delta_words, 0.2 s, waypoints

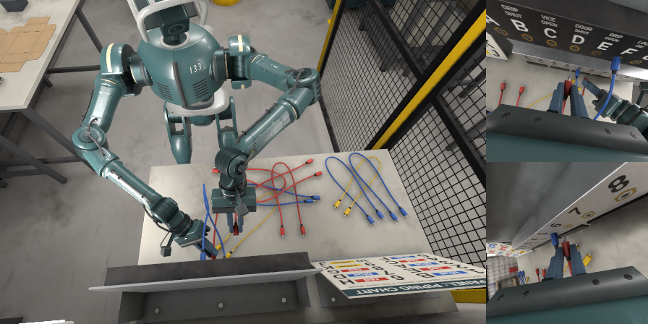R -119 808 127, 59 66 -46, -76 65 -5, 14. L -36 664 171, 1 87 -50, -100 -1 -4, 14. Base. Camera 887, -2 87 49, 100 2 0

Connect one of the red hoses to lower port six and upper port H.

R left 9 down 3 near 11 tipnear 1 close 14 L close 14 B500500500
